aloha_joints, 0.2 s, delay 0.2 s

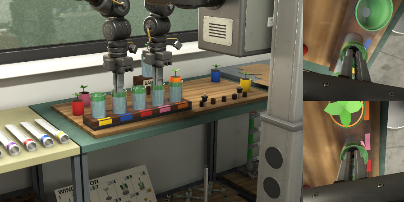R joints 97 -21 -115 81 -63 10 98, 422 122 124, 0 0 -100, -100 -9 0, 6. L joints 97 41 -118 123 -67 -8 86, 422 283 123, 0 0 -100, -99 -13 0, 6. Torso joints 767. Base. Camera -857 986 518, 80 -52 -29, -55 -84 -1
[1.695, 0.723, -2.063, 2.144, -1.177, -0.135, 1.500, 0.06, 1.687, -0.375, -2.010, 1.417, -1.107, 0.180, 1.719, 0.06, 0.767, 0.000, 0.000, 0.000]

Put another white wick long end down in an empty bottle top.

[1.647, 0.710, -2.092, 2.106, -1.134, -0.184, 1.470, 0.06, 1.641, -0.388, -2.052, 1.385, -1.078, 0.155, 1.704, 0.03, 0.768, 0.000, 0.000, 0.000]
